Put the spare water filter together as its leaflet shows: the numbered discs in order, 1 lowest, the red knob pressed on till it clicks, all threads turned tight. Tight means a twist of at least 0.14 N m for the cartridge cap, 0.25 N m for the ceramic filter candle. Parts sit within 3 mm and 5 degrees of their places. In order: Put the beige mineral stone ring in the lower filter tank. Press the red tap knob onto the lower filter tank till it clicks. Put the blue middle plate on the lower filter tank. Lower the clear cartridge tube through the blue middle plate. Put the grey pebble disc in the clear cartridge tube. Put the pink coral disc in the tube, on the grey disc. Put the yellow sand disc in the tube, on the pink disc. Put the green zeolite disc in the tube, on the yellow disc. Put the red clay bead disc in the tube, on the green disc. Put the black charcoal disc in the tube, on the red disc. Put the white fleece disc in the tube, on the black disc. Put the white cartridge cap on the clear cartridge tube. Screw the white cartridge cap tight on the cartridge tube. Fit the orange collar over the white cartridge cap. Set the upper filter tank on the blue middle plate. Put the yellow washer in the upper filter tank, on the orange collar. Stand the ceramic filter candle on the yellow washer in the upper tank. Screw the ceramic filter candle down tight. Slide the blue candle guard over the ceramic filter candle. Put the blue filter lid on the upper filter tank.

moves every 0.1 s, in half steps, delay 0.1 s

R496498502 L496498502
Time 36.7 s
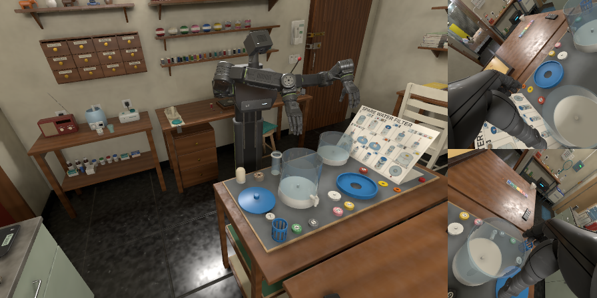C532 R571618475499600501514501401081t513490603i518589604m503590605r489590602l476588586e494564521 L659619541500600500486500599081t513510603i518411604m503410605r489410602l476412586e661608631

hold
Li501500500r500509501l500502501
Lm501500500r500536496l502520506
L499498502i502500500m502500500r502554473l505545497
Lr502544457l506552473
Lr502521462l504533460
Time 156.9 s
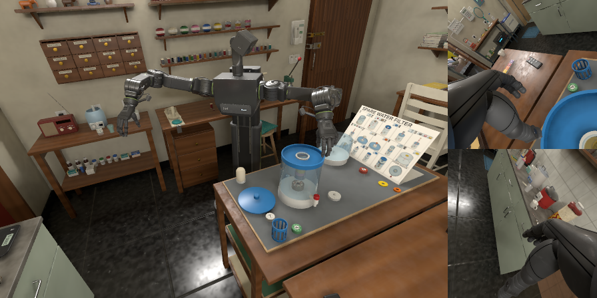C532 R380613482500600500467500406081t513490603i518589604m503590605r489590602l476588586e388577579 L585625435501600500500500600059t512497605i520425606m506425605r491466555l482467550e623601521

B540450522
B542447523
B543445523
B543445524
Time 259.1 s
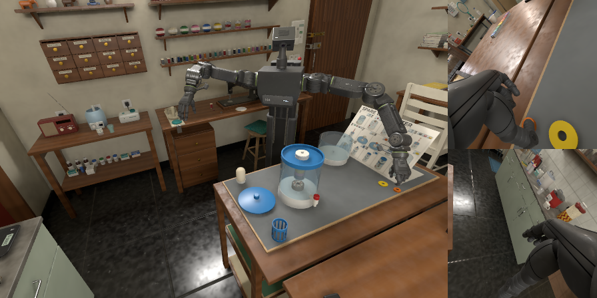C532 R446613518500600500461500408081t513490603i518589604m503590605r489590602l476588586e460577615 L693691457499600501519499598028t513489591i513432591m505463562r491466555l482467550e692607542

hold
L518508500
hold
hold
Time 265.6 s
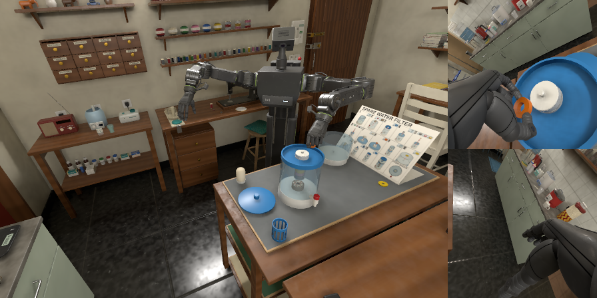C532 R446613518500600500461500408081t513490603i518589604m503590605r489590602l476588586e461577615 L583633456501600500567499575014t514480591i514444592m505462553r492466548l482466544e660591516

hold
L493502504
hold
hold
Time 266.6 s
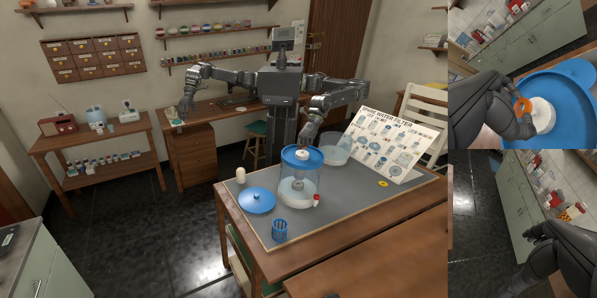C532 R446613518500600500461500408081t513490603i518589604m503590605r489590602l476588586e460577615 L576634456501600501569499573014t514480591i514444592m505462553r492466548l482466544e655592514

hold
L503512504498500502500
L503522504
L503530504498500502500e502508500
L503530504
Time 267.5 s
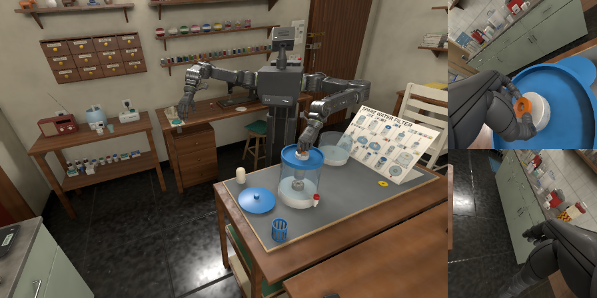C532 R446613518500600500461500408081t513490603i518589604m503590605r489590602l476588586e460577615 L576640456500600500569500573014t514480591i514444592m505462553r492466548l482466544e656594515

hold
hold
L503498504t499496498i501506497r500499499l500499499
Lt500499499i501502499l500499500
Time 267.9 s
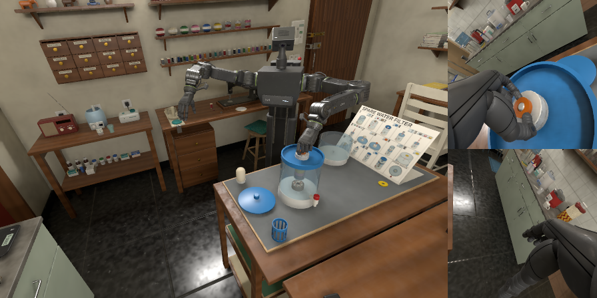C532 R446613518500600500461500408081t513490603i518589604m503590605r489590602l476588586e460577615 L576642456499600500569501573014t514479591i514444592m505462553r492466548l482466544e656594515

Lt500501500i500499500r500501500l500500501
L500494502t500502500i500499500r500501501l500501501
L500480502t500503500i500498500l500501500
L500464502t500503500i500498500
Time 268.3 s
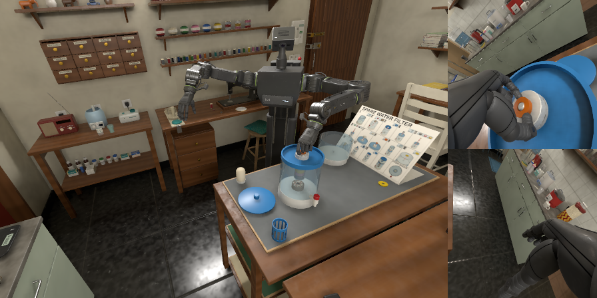C532 R446613518500600500461500408081t513490603i518589604m503590605r489590602l476588586e460577615 L576642456500600500569500573016t514481591i514442592m505462553r492466548l482466544e656594515

L500454502t499505500i499494500m500500501r500500501l501500501
L500454502t498507500i499491500m500501505r500500503l501501502
L502466502i499493500m500502506l501501504
L502480502m500501506
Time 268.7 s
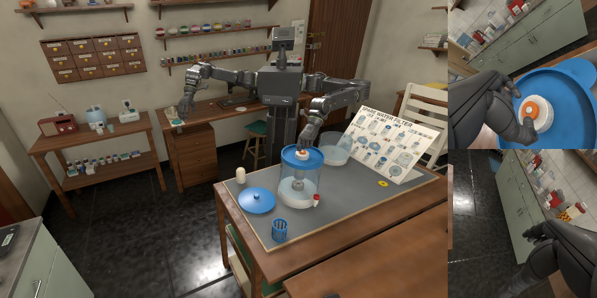C532 R446613518500600500461500408081t513490603i518589604m503590605r489590602l476588586e460577615 L576636456500600500569500573024t513486591i514436592m505463554r492466549l482466545e656592515

Lt501501500m500500505r500499503l500500503
Lt501500500l500500502
Lr500500503
Lm500500501l500500501
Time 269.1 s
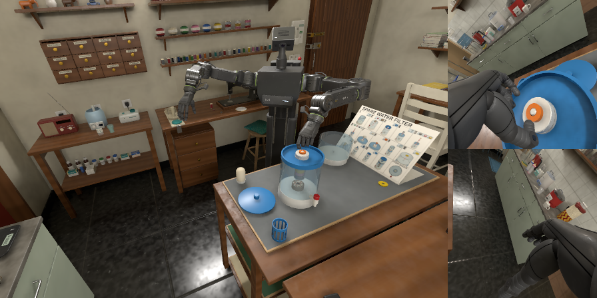C532 R446613518500600500461500408081t513490603i518589604m503590605r489590602l476588586e460577615 L576633456500600500569500573029t513489591i513433592m505464562r492465553l482467549e656591515

Ll500500501
Lt500501503i500497504m500500504r500500501
Lt501507510i500490511m499496519r500502510l501502505
Lt502514512i503483512m498478536r499495532l501500522
Lt500518509i504485508m498456537r497463546l497480539
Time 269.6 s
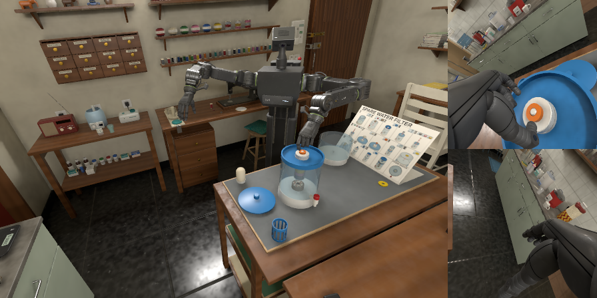C532 R446613518500600500461500408081t513490603i518589604m503590605r489590602l476588586e460577615 L576633456500600500569500573037t514493598i513425600m505463574r492468561l483469553e656591515

Lt499515503i504489502m499455523r497448536l494454534
Lt498508500m500467507r499455515l493446513
Lm500484500r500477501l495463497
Lr500488498l500485495
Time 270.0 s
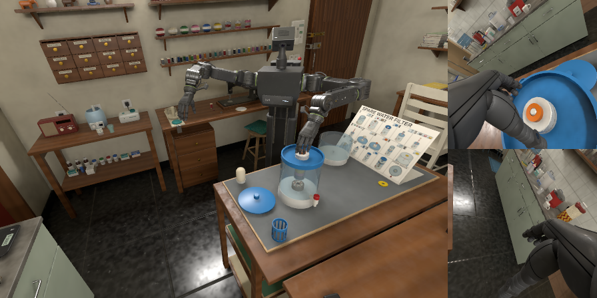C532 R446613518500600500461500408081t513490603i518589604m503590605r489590602l476588586e460577615 L576633456500600500569500573081t513510603i517411604m503415605r489419603l476422590e656591515

Lr500493499l501495498
L503496504t500493501i500503501m500503500r500501499l501501500
L515488515498502502500t500488501i500508501m500509500r500509500l500505503
L533476530497502505500t500485501i500512501m500513500r500512500l500509504
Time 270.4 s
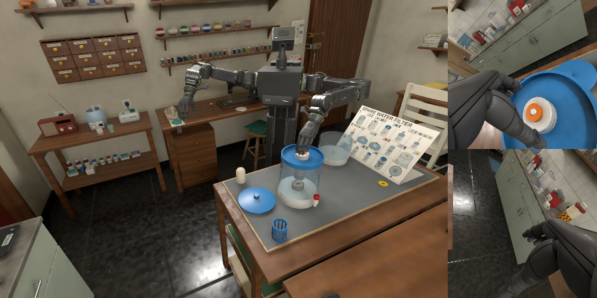C532 R446613518500600500461500408081t513490603i518589604m503590605r489590602l476588586e460577615 L576633457500600500569501572081t513507604i517413605m503413605r489413602l477416588e656591515

L556470556495504505500t500488500m500512500r500512500l500511504
L578470580495504505500t500490500m500512500r500511500l500510502e596496552
L592486597493506507500i500506499m500505500r500505500l500507501
L598508606493506507500i500508499m500505500r500505500
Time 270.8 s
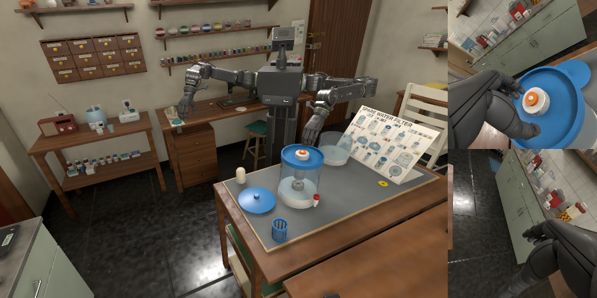C532 R446613518500600500461500408081t513490603i518589604m503590605r489590602l476588586e460577615 L585629465497600497570505571053t513492605i517425606m503428605r489428602l477428592e666591520

L599534606495506507500t500496500i500498500m500501500r500502500
L598554600495506505500t500492499i500499500m500502500r500503500
L598568590497506505500t500501500i500501500m501500500
L594574581497504505500t500498500i500506500m500501500
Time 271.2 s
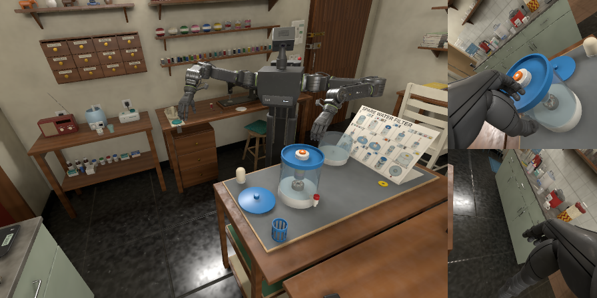C532 R446613518500600500461500408081t513490603i518589604m503590605r489590602l476588586e460577615 L600634481493599493572510569044t513485604i517427606m503430605r489431602l477430592e685596534

L583566565497504505500t500504500i501500500m500502500
L565552548t500501500i501500500m499500500
L541532528t500502500i500502500m500501500
L521516514i500503500m500501500
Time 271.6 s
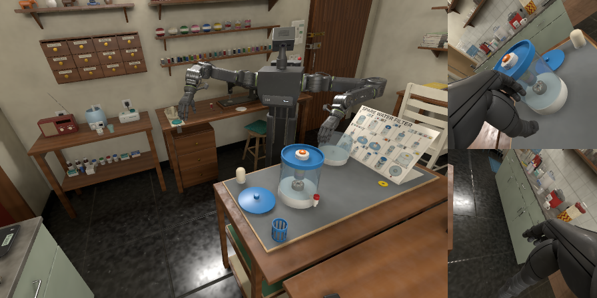C532 R446613518500600500461500408081t513490603i518589604m503590605r489590602l476588586e461577615 L613644490490599491573514567045t513488604i518430606m503431605r489432602l477430592e697601549

Lt500501500
hold
hold
hold
B501498503
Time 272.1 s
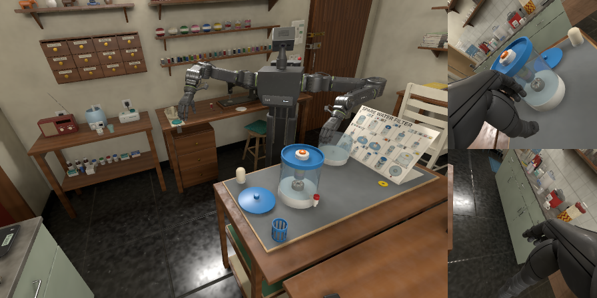C532 R446613518500600500461500408081t513490603i518589604m503590605r489590602l476588586e461577615 L615646491490599491573513567044t512489604i518432606m503432605r489432602l477430592e698602552

B504493513
B509486528
B514480542
B518474553
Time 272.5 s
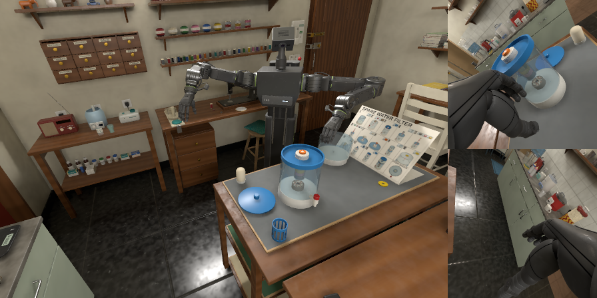C532 R448612512500600499465499406081t513490603i518589604m503590605r489590602l476588586e458577609 L617646492490599491570514570044t512489604i518432606m503432605r489432602l477430592e698602556

B521469561
B523466568
B524465572
B524465573
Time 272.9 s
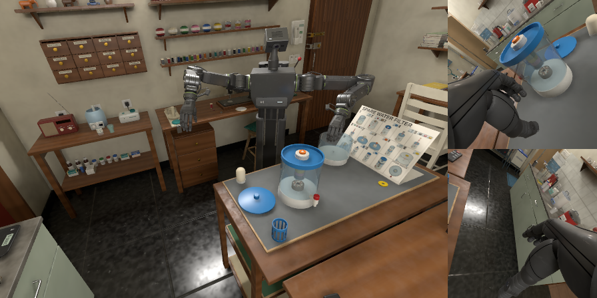C532 R455613484500600500482500402081t513490603i518589604m503590605r489590602l476588586e447577582 L625646496492599489557513581044t512489604i518432606m503432605r489432602l477430592e693602574

B523466569
B521469563
B519473555
B515478544
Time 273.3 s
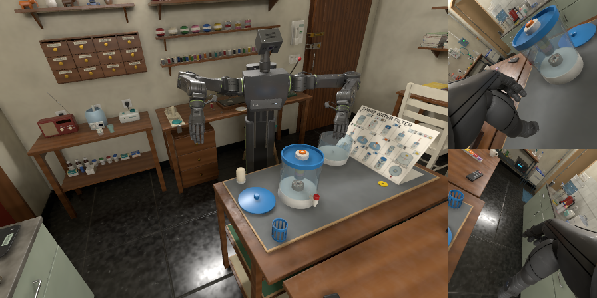C532 R469613455500600500503500400081t513490603i518589604m503590605r489590602l476588586e442577549 L633646502495599488538513591044t512489604i518432606m503432605r489432602l477430592e683602593

B510485531
B505492516
hold
hold
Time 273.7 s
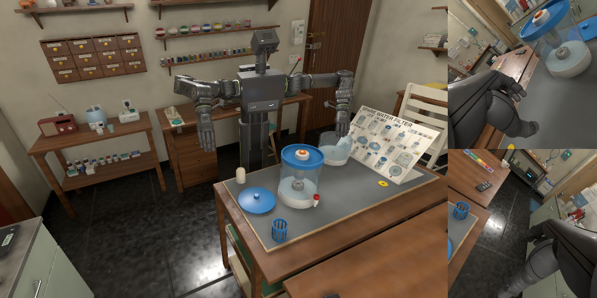C532 R478613442500600500513500401081t513490603i518589604m503590605r489590602l476588586e441577533 L636646505496599488529513595044t512489604i518432606m503432605r489432602l477430592e677602601

hold
hold
hold
hold
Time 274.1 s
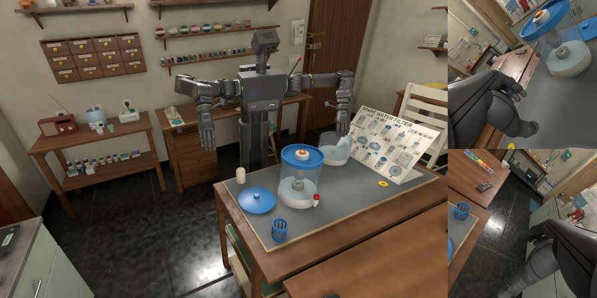C532 R478613443500600499513500401081t513490603i518589604m503590605r489590602l476588586e441577533 L637646506496599487529513595044t512489604i518432606m503432605r489432602l477430592e678602601

hold
hold
hold
hold
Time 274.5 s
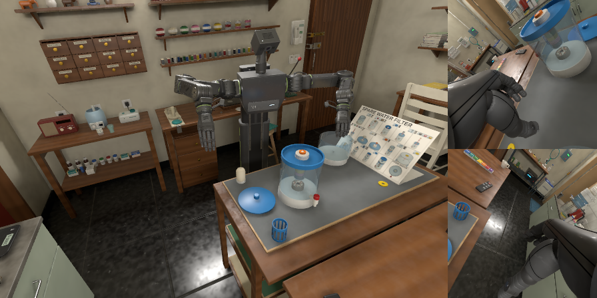C532 R478613443500600500513500401081t513490603i518589604m503590605r489590602l476588586e441577533 L637646505496599487529513595044t512489604i518432606m503432605r489432602l477430592e677602601

R518502510498494499500t500502501i500498501m500497500r500497500l500498501 L510482501500494500500
R541504522498486499500t500508501i500492501m500492500r500492500l500494503 L528466499497488501500
R574506538496476499500t500511501i500488501m500488500r500488500l500492504 L562458498496480501500
R598510553494466498500t500512500i500488500m500488500r500488500 L596460497496474501500
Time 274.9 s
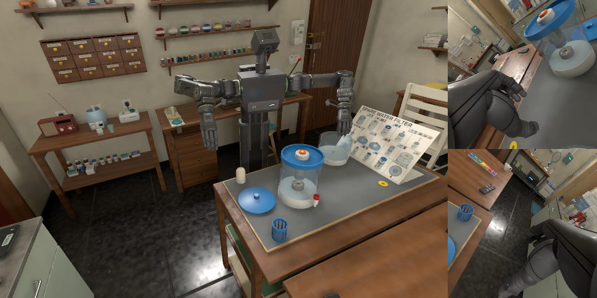C532 R482613444500600499517499402077t513495604i518583606m503584605r490584602l476584588e441577534 L639643505496599487525514596044t512489604i518432606m503432605r489432602l477430592e677602601

R615514565494460498500t500512500i500489500m500488500r500488500l501494503 L625468498494468500500
R623516572494458498500t500505500i500500499m500496500r500494500l501494502e503498499 L639478501494464500500
R626518577494458498500t501516500i500492500m500495500r500493500l500491502e506494496 L644486505492460499500
R625520579495456496500t500503500i500498500m500498500r500498500l500496501e510496491 L647490510492458499500
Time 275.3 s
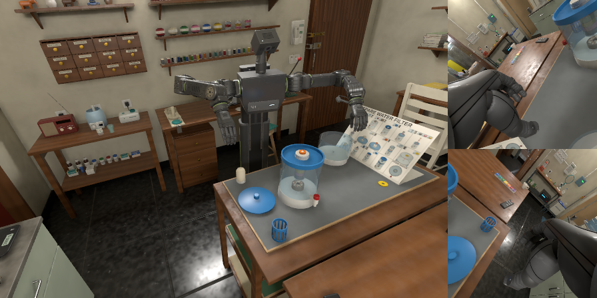C532 R500616453501600496537495407054t513506605i518574605m503573605r490572602l477576591e440578534 L658638504498599483508517598044t512489604i518432606m503432605r489432602l477430592e677602607

R625522581496456494500r500497500l500496500e513496486 L648490517492458499500
R622524582496458494500t501520496i500488499m500492499e519496481 L646488525492456497500
R621524584496458494500t500499500i500498500m500498500l500499500e525494477 L645484533492456497500
R621524586496458494500t500508499i500494500m500496500l500499500e531496471 L640478542492454497500
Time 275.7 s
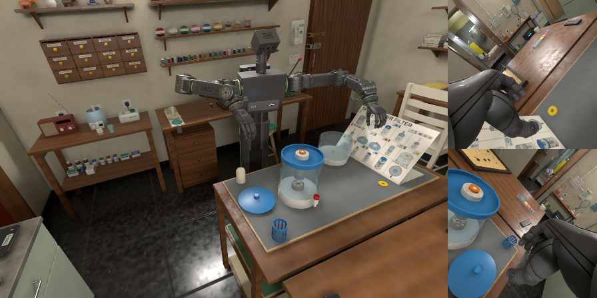C532 R520619466504600493557492418033t513520604i518564605m503567605r490569602l477570592e442576532 L682636506502598479486521597044t512489604i518432606m503432605r489432602l477430592e676603612

R621526586496458494500t499489501i500504500m500501500e539492467 L636472553491454495500
R621528586496460494500i500503500 L629466561491452495500
R618530587498460495500 L621458573491452495500e488512534
R618530587498460493500 L612448581493450496500e488510534
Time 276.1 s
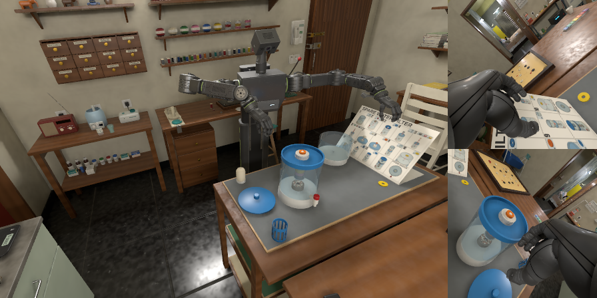C532 R539624478508599492574489433042t512513604i518567605m503567605r490568602l477569592e448575528 L704632514509597476462525589044t512489604i518432606m503432605r489432602l477430592e674604617

R616530586498462493500 L601440587494450494500e485512537
R616532586498462493500 L590436594494448494500
R616534586498462493500 L578432594494450494500
R616536588498462493500 L568432593494452494500
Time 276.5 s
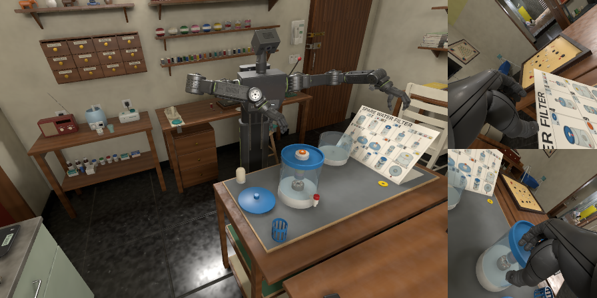C532 R558629492512599492586486450044t512511605i518568605m503567605r490568602l477569592e458574520 L721623528518595476441530575044t512489604i518432606m503432605r489432602l477430592e672605623

R616536586498464493500 L551440581496460494500
R614536586498464493500e602522455 L534452562498468495500
R615538584498466493500e609526459 L518468540
R615540584499466491500e613532465 L508482520499490497500
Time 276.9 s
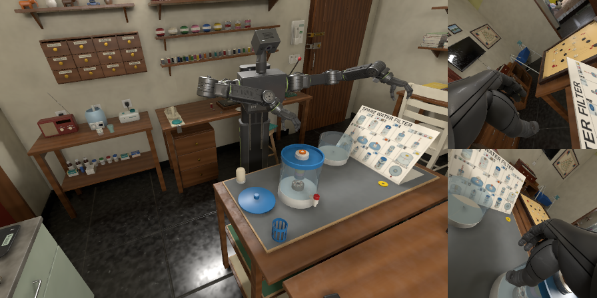C532 R577635505516599494593483468044t512511605i518568605m503567605r490568602l477569592e473577512 L729614540525594479427533560044t512489604i518432606m503432605r489432602l477430592e670606628

R615542584499466491500
R616544582501466492500
R616546582500468494500
R614548579500468494500
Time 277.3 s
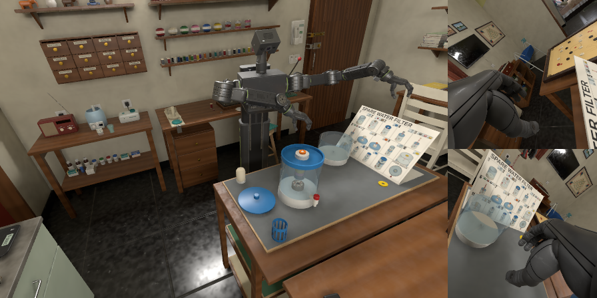C532 R596642518520598497597480486044t512511605i518568605m503567605r490568602l477569592e491582507 L730613541527594479425534557044t512489604i518432606m503432605r489432602l477430592e670606628

R615550577500468494500
R616552574498470493500e624562509
R613554570498472493500e618586515
R609554565500474494500e603602520
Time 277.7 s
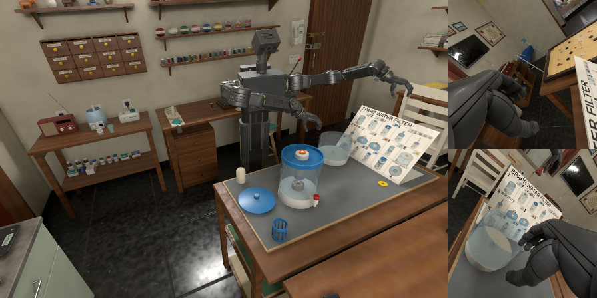C532 R614650530523597501597477503044t512511605i518568605m503567605r490568602l477569592e510589507 L730613541527594479425534557044t512489604i518432606m503432605r489432602l477430592e670606628

R592546553500478494500e581602523
R569538538500482494500e562584523
R543522523e537556517
hold
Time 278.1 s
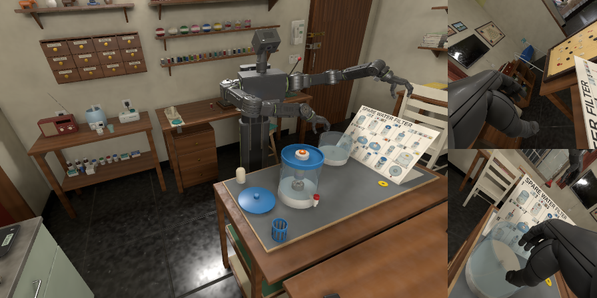C532 R629657538525597504596475515044t512511605i518568605m503567605r490568602l477569592e524603510 L730613541527594479425534557044t512489604i518432606m503432605r489432602l477430592e670605628

hold
hold
R499500502
hold
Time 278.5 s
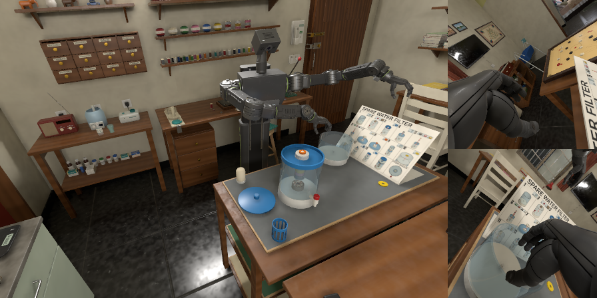C532 R630658539526597504595474516044t512511605i518568605m503567605r490568602l477569592e527607511 L730613541527594479426534557044t512489604i518432606m503432605r489432602l477430592e670606628

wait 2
R497498503 L495496502
R495498502
hold
R495498502
L496498501
